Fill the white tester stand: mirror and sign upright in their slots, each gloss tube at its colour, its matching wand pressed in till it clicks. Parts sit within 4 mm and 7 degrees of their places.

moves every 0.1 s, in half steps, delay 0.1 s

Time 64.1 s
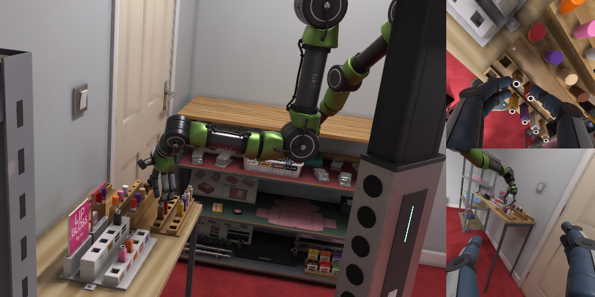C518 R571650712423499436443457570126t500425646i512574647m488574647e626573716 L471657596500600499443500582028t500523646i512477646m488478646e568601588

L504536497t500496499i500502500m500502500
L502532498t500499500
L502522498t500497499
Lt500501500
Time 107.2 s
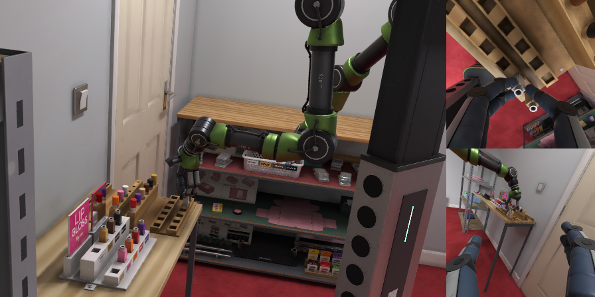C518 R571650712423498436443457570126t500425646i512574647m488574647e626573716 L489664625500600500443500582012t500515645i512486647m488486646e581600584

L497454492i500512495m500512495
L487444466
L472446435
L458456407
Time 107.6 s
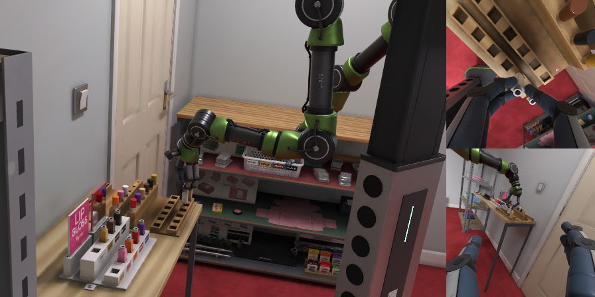C518 R571650713423498436443457570126t500425646i512574647m488574647e626573716 L487657621500600500443500582011t500514645i512486646m488487646e581600584

L450464390500500502500
L446472381
L446474379
L446476379
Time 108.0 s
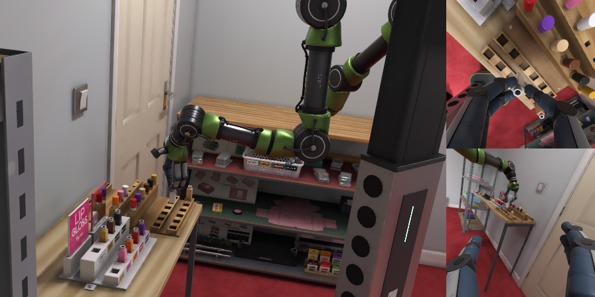C518 R571650713423498436443457570126t500425646i512574647m488574647e626573716 L478650602499600501443499582011t500514645i512486646m488487646e576601588

L448474378498500502500
L448474378
L448474378500500502500
L446474379500500502500
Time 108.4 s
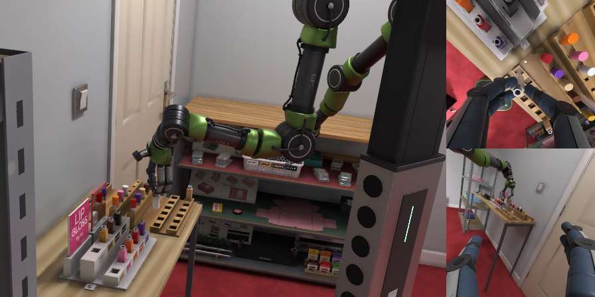C518 R571650712423499436443457570126t500425646i512574647m488574647e626573716 L468646580498600501443498582011t500514645i512486646m488487646e564601587

L446476379
L446474379498500502500
L448474378498500502500
L448474380
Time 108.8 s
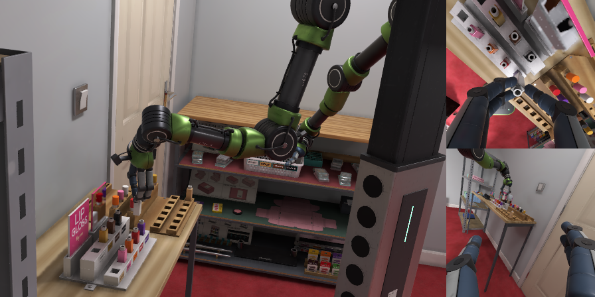C518 R571650712423499436443457570126t500425646i512574647m488574647e626573716 L458642558497600501443497582011t500514645i512486646m488487646e550599580

L448474380498500502500
L448476380
L448482382
L454506392500500502500
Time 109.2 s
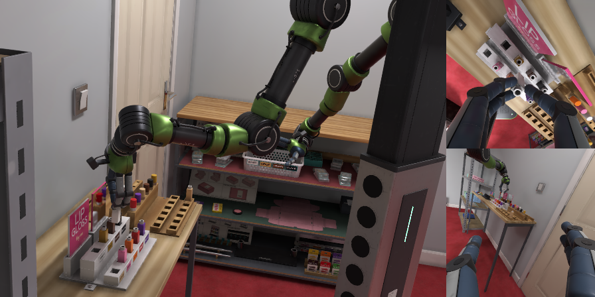C518 R571650712423499436443457570126t500425646i512574647m488574647e626573716 L448638537496600501443497582011t500514645i512486646m488487646e535593568

L463534410
L479552442
L492554473
L501538492
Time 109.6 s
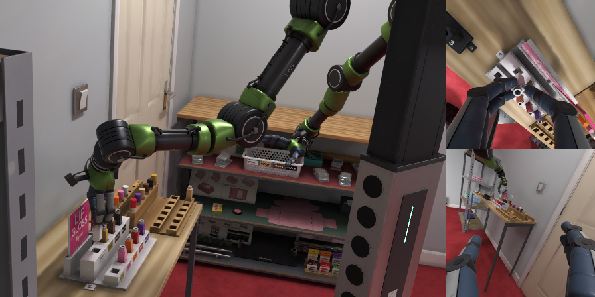C518 R571650712423499436443457570126t500425646i512574647m488574647e626573716 L441644522496600502443496582011t500514645i512486646m488487646e525584557

L502520498
L502504500
hold
hold
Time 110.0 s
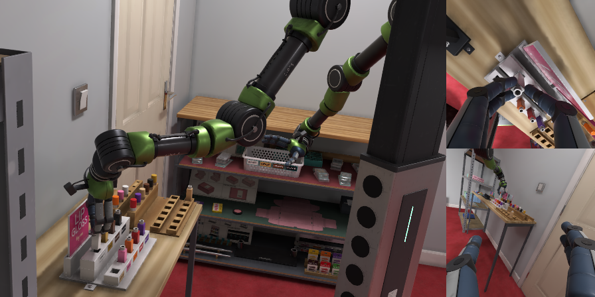C518 R571650712423499436443457570126t500425646i512574647m488574647e626573716 L441648522495600501443496582011t500514645i512486646m488487646e524584556

hold
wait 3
L504498501498500500500
L505498503
L505502503
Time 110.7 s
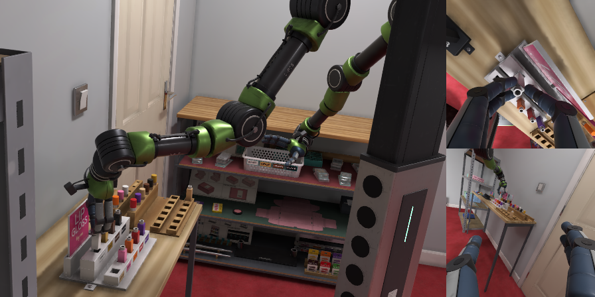C518 R571650712423499436443457570126t500425646i512574647m488574647e626573716 L441648522495600501443497582011t500514645i512486646m488487646e524584556

L502506502
L502510502
L502512500
L504512499
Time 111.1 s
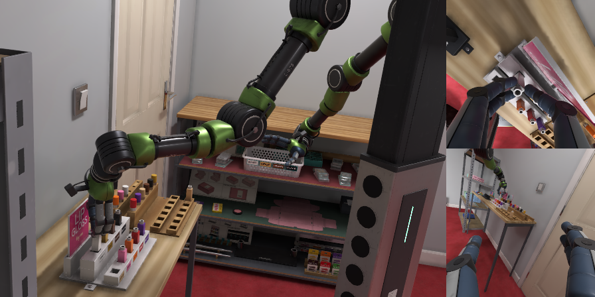C518 R571650712423499436443457570126t500425646i512574647m488574647e626573716 L441650522495600500443497582011t500514645i512486646m488487646e524584557

L502510500
L502510500
L502512500
L504512499
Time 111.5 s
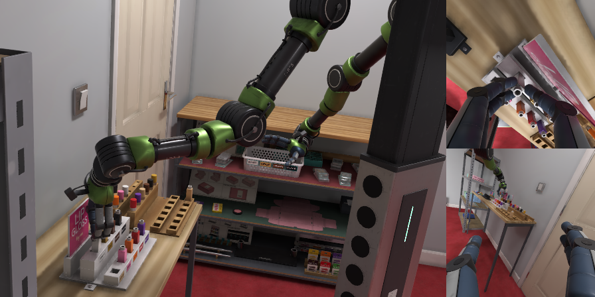C518 R571650712423499436443457570126t500425646i512574647m488574647e626573716 L441652522495600501443497582011t500514645i512486646m488487646e524584556

L502510500
L502510500
L502512500
L504510499
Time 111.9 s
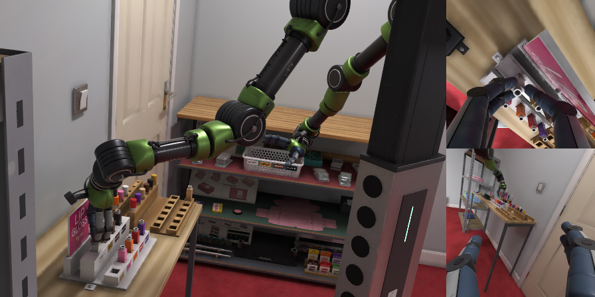C518 R571650712423499436443457570126t500425646i512574647m488574647e626573716 L441655522495600501443497582011t500514645i512486646m488487646e523584556

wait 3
Lt500492497i500507497m500506498
Lt500499500i500501500m500501500
Lt500501500i500499500m500499500
Lt500502500i500497500m500497500
Lt500503500i500496500m500496500
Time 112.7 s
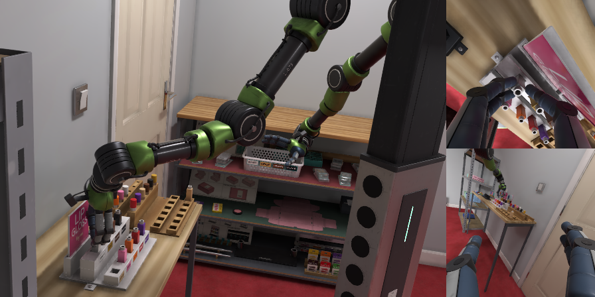C518 R571650712423499436443457570126t500425646i512574647m488574647e626573716 L441656522495600500443497582014t500516645i512485647m488485647e523583556

Lt500506500i500492500m500493500
Lt500508500i500493500m500494500
Lt500505500i500495500
Li500498500
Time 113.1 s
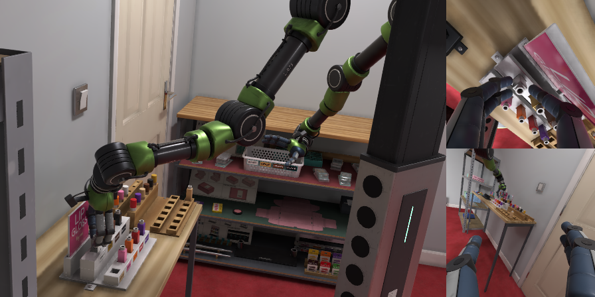C518 R571650712423499436443457570126t500425646i512574647m488574647e626573716 L441656522495600501443497582027t500523645i512478647m488479646e523583556

Lm500499500
L502486500m500499500
L504464497
L511446506
L522438529
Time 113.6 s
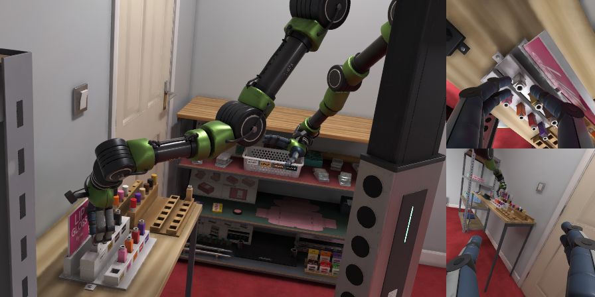C518 R571650712423499436443457570126t500425646i512574647m488574647e626573716 L441652522495600500443497582029t500524645i512477647m488478646e524584556

L535448562
L546468590
L552488610
L554500617
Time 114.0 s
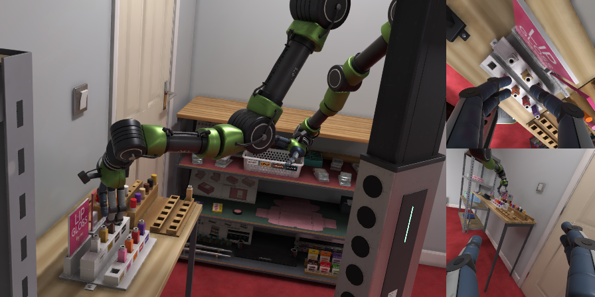C518 R571650712423499436443457570126t500425646i512574647m488574647e626573716 L447644533495600500443497582029t500524645i512477647m488477646e531590563

L554504619500500498500
L552506620
L552506620502500498500
L552506618502500498500
